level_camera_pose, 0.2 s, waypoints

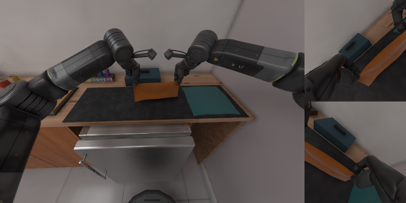R 135 289 457, 0 100 0, -7 0 100, 0, tips 16 38 124, 23 52 125, 6 53 125, -10 43 56, -22 42 51. L -80 284 447, -1 100 0, -8 0 -100, 0, tips 14 -38 125, 22 -50 125, 4 -47 126, -10 -43 56, -22 -42 51. Base. Head 0 36. Camera 416, 0 68 73, 100 0 0
R534572364500600500493500600000t500500500i500500500m500500500r500500500l500500500 L480571362499600500492500400000t500500500i500500500m500500500r500500500l500500500 B500500500 E500500

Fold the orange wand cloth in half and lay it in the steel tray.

R534568363t502520492i497489496m499491495 L480567361499600500492500400000t503476490i498512495m501511494l501501501 E501500
